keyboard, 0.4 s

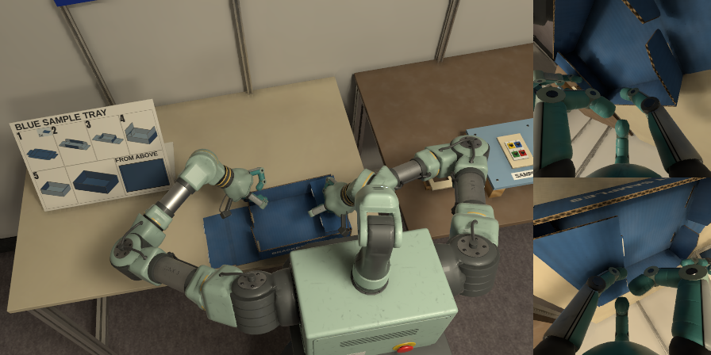R 56 1252 711, -45 85 28, -75 -53 39, 9, tips 0 0 147, 16 9 108, -17 9 108. L -107 1237 739, 61 79 4, -79 61 -6, 13, tips 0 6 149, 16 -9 108, -17 -9 108. Base. Camera 1335, -7 84 55, 100 8 0

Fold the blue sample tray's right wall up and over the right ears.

L> d91 f2 w11 k1 e12 l2 x3 thumb 0 -2 0
